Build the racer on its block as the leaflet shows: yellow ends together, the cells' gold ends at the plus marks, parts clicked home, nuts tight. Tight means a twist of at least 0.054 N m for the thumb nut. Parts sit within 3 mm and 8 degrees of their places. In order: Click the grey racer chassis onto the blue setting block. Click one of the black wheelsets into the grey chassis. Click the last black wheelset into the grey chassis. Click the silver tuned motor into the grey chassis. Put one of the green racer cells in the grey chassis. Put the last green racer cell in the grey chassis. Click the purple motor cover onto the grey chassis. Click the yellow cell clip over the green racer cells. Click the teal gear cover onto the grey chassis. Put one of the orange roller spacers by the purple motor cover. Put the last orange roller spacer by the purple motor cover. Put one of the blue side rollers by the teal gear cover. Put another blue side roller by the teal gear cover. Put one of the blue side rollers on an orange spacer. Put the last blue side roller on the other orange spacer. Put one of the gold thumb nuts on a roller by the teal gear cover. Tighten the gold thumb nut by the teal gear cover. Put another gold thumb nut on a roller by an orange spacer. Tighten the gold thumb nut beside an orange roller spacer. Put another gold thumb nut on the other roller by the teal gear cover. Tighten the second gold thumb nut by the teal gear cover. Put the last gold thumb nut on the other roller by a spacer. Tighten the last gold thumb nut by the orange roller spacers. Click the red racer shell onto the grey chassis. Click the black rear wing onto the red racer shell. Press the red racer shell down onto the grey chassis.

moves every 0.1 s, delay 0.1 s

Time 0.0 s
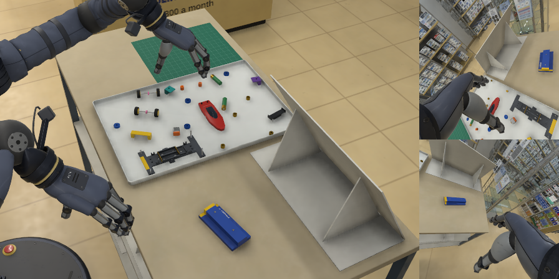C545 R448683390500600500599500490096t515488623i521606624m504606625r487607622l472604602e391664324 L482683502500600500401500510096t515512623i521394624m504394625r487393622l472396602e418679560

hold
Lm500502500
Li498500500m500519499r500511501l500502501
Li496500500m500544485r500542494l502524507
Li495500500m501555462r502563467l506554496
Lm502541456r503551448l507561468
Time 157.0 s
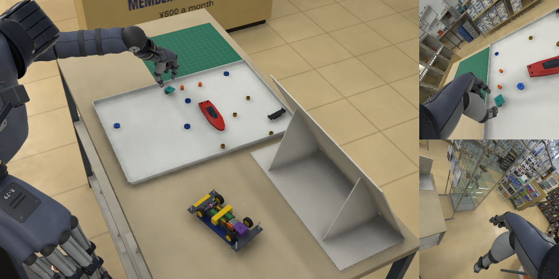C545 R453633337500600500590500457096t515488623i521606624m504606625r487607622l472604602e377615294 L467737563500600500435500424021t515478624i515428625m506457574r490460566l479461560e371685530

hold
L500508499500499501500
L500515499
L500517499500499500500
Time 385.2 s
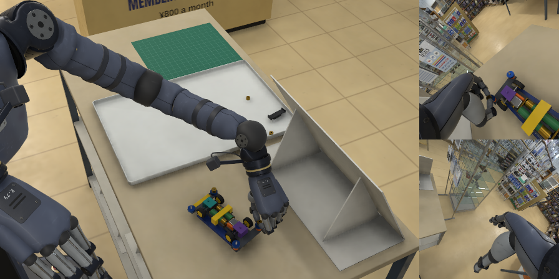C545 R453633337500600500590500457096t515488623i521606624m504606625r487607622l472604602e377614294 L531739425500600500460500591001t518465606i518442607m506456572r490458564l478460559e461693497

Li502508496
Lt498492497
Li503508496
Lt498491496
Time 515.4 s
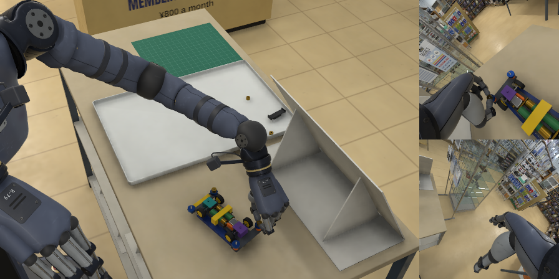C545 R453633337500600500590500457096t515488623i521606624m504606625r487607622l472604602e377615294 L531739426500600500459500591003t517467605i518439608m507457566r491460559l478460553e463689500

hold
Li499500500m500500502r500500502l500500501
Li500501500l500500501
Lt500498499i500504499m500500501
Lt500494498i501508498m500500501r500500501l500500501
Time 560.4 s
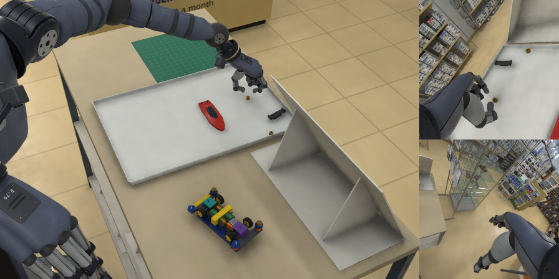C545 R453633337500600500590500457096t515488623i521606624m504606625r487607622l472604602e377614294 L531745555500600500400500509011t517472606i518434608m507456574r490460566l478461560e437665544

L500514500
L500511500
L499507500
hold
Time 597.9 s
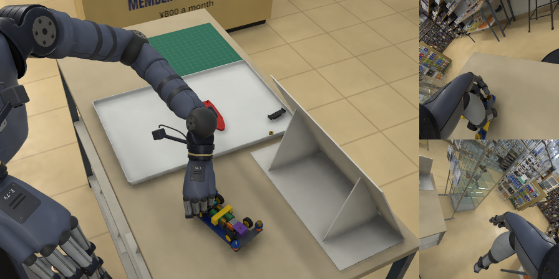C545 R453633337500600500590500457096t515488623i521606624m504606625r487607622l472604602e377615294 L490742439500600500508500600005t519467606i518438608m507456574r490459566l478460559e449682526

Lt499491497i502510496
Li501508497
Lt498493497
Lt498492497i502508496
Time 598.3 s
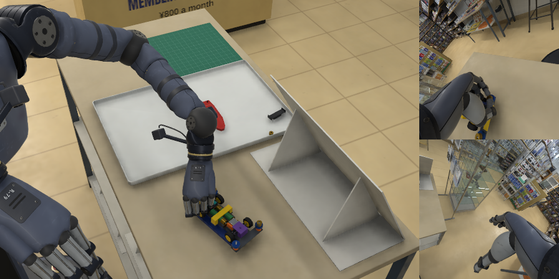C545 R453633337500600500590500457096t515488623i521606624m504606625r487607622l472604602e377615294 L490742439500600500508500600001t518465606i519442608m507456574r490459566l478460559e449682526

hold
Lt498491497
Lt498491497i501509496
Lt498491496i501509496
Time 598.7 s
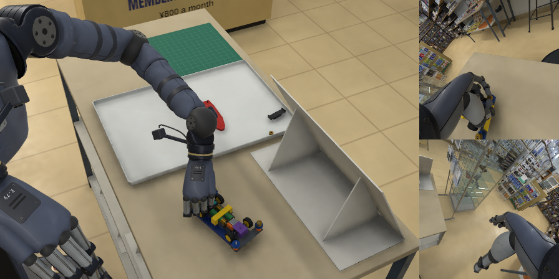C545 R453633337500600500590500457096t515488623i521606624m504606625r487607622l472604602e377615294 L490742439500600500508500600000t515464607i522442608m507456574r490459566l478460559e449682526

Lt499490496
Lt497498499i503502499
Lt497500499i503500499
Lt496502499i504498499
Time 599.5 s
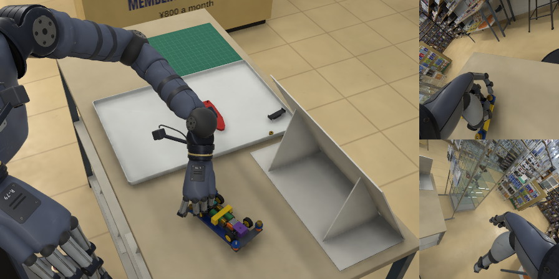C545 R453633337500600500590500457096t515488623i521606624m504606625r487607622l472604602e377615294 L490742439500600500508500600004t512467606i525439608m507456574r490459566l478460559e449682526

Lt508501500i493500500
L500500500t504497499i497504499
Lt501493498i500508498
Lt500491497i501510497
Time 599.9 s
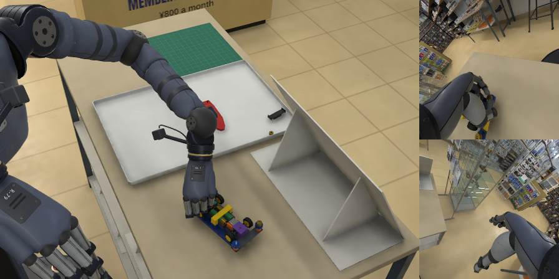C545 R453633337500600500590500457096t515488623i521606624m504606625r487607622l472604602e377615294 L490742439500600500508500600002t520466605i519441607m507456574r490459566l478460559e449682526

Lt498492498
hold
Li502508496
Lt498492497i503508496
Lt497492496
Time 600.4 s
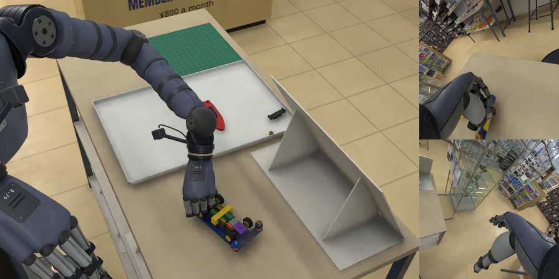C545 R453633337500600500590500457096t515488623i521606624m504606625r487607622l472604602e377615294 L490742439500600500508500600001t518464606i519442608m507456574r490459566l478460559e449682526

Li502509496
Lt498491496
Li500510496
Lt500490497
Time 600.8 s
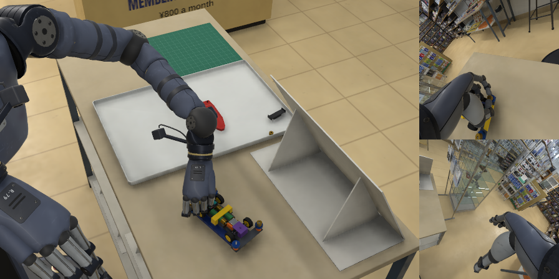C545 R453633337500600500590500457096t515488623i521606624m504606625r487607622l472604602e377615294 L490742439500600500508500600000t513464606i523443608m507456574r490459566l478460559e449682526

Lt497499500i503501499
Lt496502500i503498499
Lt497503500i503497500
Lt501503500i500496500
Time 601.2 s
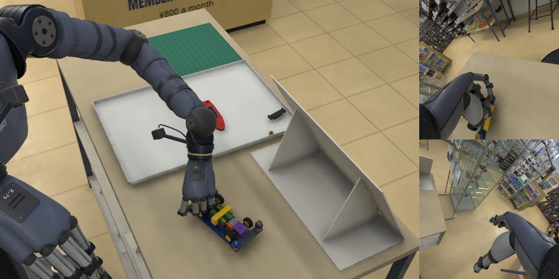C545 R453633337500600500590500457096t515488623i521606624m504606625r487607622l472604602e377615294 L490742440500600500508500600000t510463606i527444608m507456574r490459566l478460559e449682526

Lt506503500i495495500
Lt510503500i491496500
Lt509502500i491498500
Lt506499499i495502499
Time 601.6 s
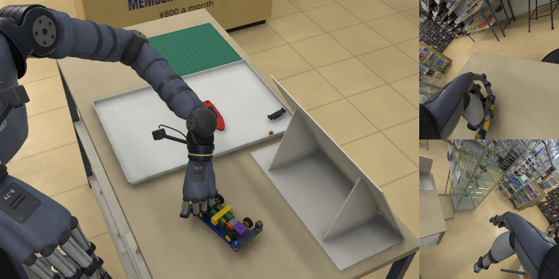C545 R453633337500600500590500457096t515488623i521606624m504606625r487607622l472604602e377615294 L490742439500600500508500600006t516468606i521438608m507456574r490459566l478460559e449682526

Lt502495498i499507498
Lt501491497i502510497
Lt499492497i502509497
Lt498493498
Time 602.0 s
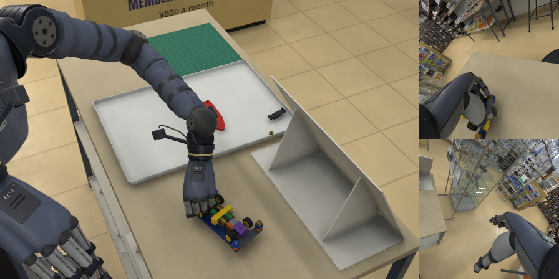C545 R453633337500600500590500457096t515488623i521606624m504606625r487607622l472604602e377615294 L490742439500600500508500600002t520465606i519442607m507456574r490459566l478460559e449682526

Lt498492497
Lt498492497i501508496
Li502508496
Lt498492496
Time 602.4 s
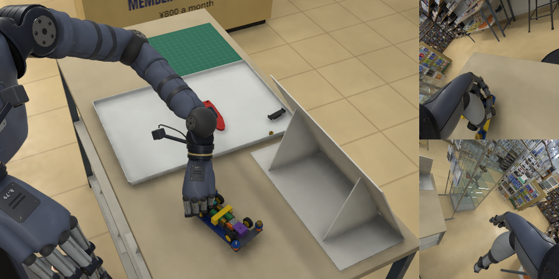C545 R453633337500600500590500457096t515488623i521606624m504606625r487607622l472604602e377615294 L490742439500600500508500600001t517464606i520442608m507456574r490459566l478460559e449682526

Lt498491496i502509496
Lt499491497
Lt499490497i500509496
Lt497499500i502502500
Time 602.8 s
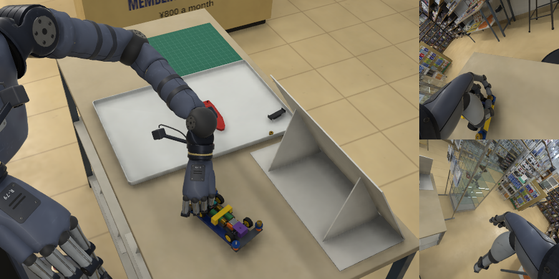C545 R453633337500600500590500457096t515488623i521606624m504606625r487607622l472604602e377615294 L490742439500600500508500600000t513464607i524443608m507456574r490459566l478460559e449682526

Lt496501499i503500499
Lt496502499i503497499
Lt498503500i501496500
Lt504503500i497495500
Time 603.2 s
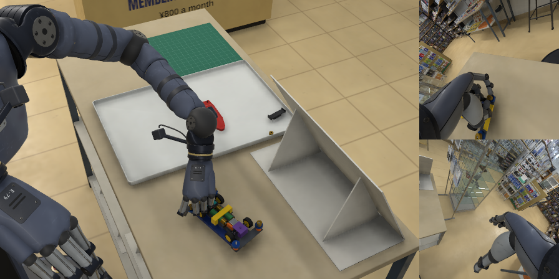C545 R453633337500600500590500457096t515488623i521606624m504606625r487607622l472604602e377615294 L490742439500600500508500600001t509465606i528442607m507456574r490459566l478460559e449682526

Lt509503500i492496500
Lt511502500i491497500
Lt507500500i494501500
Lt503497499i498505499
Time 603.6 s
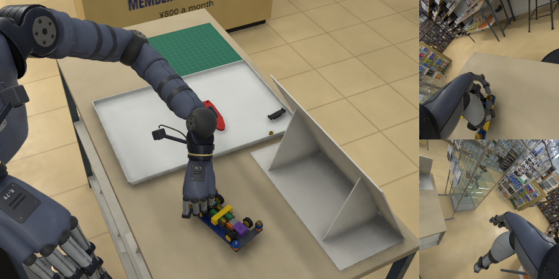C545 R453633337500600500590500457096t515488623i521606624m504606625r487607622l472604602e377615294 L490742439500600500508500600006t518468606i520437608m507456574r490459566l478460559e449682526

Lt500492498i500510498
Lt500491497i501510497
Lt498493498
Lt498493497i502508496
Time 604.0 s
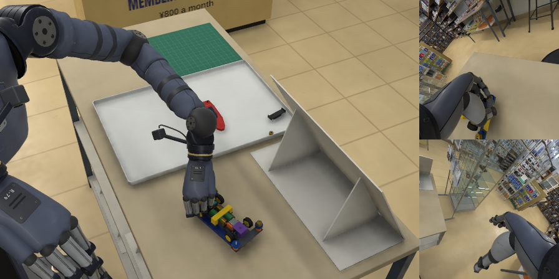C545 R453633337500600500590500457096t515488623i521606624m504606625r487607622l472604602e377615294 L490742439500600500508500600001t519465606i518442608m507456574r490459566l478460559e449682526

Lt498493497
Lt498492497i503508496
Lt498492497
Lt498491497i502509496
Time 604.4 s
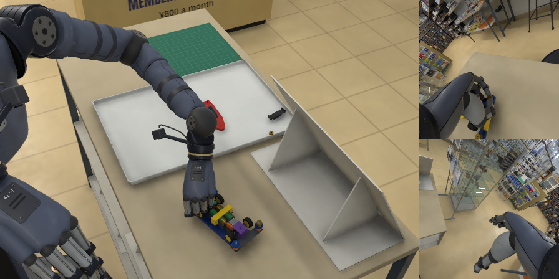C545 R453633337500600500590500457096t515488623i521606624m504606625r487607622l472604602e377615294 L490742439500600500508500600001t516464607i522442608m507456574r490459566l478460559e449682526

Lt498491497
Lt499490496
Li498509495
Lt497500499i503501499
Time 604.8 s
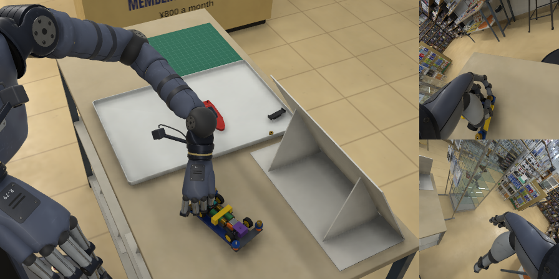C545 R453633337500600500590500457096t515488623i521606624m504606625r487607622l472604602e377615294 L490742439500600500508500600000t512463606i524443608m507456574r490459566l478460559e449682526

Lt496503500i504498500
Lt497503500i503497500
Lt502503500i499496500
Lt507503500i494496500
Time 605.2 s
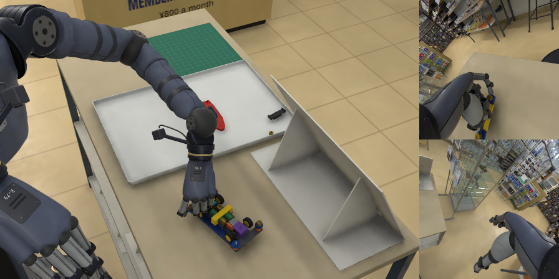C545 R453633337500600500590500457096t515488623i521606624m504606625r487607622l472604602e377615294 L490742439500600500508500600002t509466606i528441608m507456574r490459566l478460559e449682526

Lt510503500i491496500
Lt508502500i492499500
Lt505498499i496503499
Lt502494498i500508497
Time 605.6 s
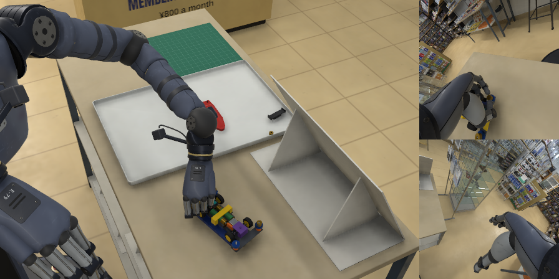C545 R453633337500600500590500457096t515488623i521606624m504606625r487607622l472604602e377615294 L490742439500600500508500600005t519468606i518439608m507456574r490459566l478460559e449682526

Lt501491498i502510497
Lt499492498i502509497
Lt498493498
Lt498492497
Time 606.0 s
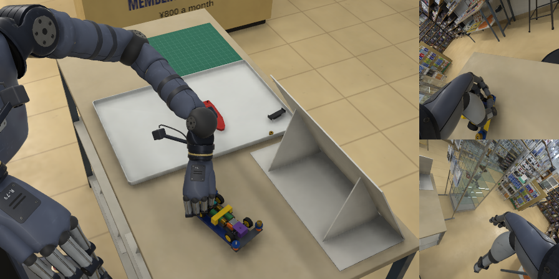C545 R453633337500600500590500457096t515488623i521606624m504606625r487607622l472604602e377615294 L490742439500600500508500600001t519465606i520442608m507456574r490459566l478460559e449682526

Lt498492497
Li502508496
Lt498491497i502509496
Li502509496
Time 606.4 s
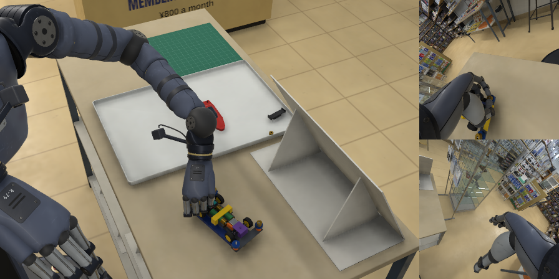C545 R453633337500600500590500457096t515488623i521606624m504606625r487607622l472604602e377615294 L490742439500600500508500600000t515464606i522443608m507456574r490459566l478460559e449682526

Lt499491497
Lt500490496
Lt497499499i501501499
Lt496502499i503498499
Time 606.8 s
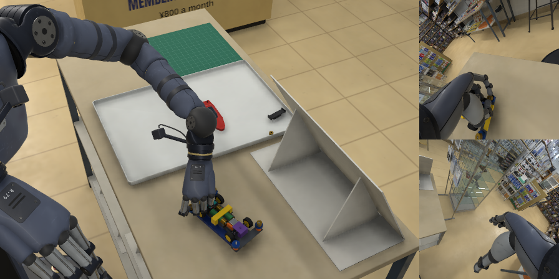C545 R453633337500600500590500457096t515488623i521606624m504606625r487607622l472604602e377615294 L490742440500600500508500600000t512463607i526444608m507456574r490459566l478460559e449682526

Lt496503499i503497499
Lt500503500i501496500
Lt505503500i496496500
Lt509503500i491496500
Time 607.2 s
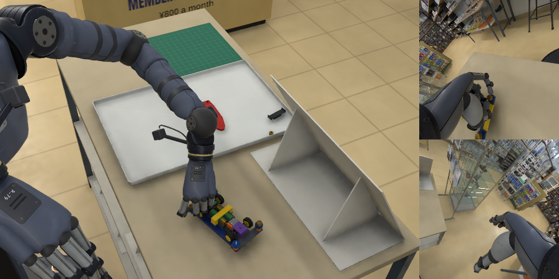C545 R453633337500600500590500457096t515488623i521606624m504606625r487607622l472604602e377615294 L490742439500600500508500600003t509466606i528441608m507456574r490459566l478460559e449682526

Lt510502500i491498500
Lt506500500i494501500
Lt503496499i499506499
Lt500491498i501510497
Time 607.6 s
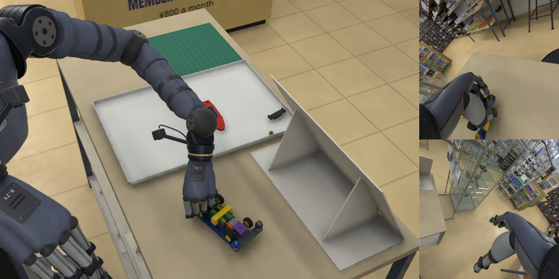C545 R453633337500600500590500457096t515488623i521606624m504606625r487607622l472604602e377615294 L490742439500600500508500600005t520468606i518439608m507456574r490459566l478460559e449682526

Lt499491498i502510497
Lt498493498
Lt498493497
Lt498492497
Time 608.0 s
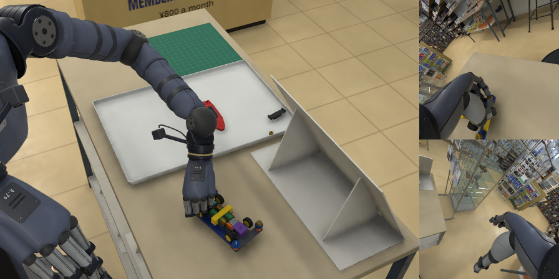C545 R453633337500600500590500457096t515488623i521606624m504606625r487607622l472604602e377615294 L490742439500600500508500600001t518465606i519442608m507456574r490459566l478460559e449682526

Li502508496
Lt498492497
Lt498491496i502509496
hold
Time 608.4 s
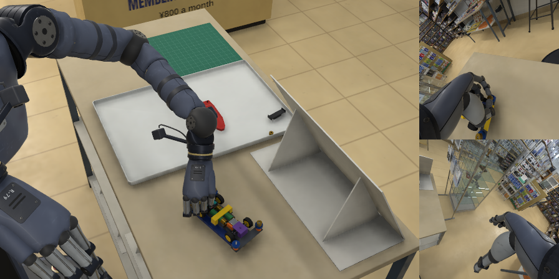C545 R453633337500600500590500457096t515488623i521606624m504606625r487607622l472604602e377615294 L490742439500600500508500600000t515464607i523442608m507456574r490459566l478460559e449682526

Lt499490496
Lt496498499i502502499
Lt496500499i504500499
Lt495502499i504498499
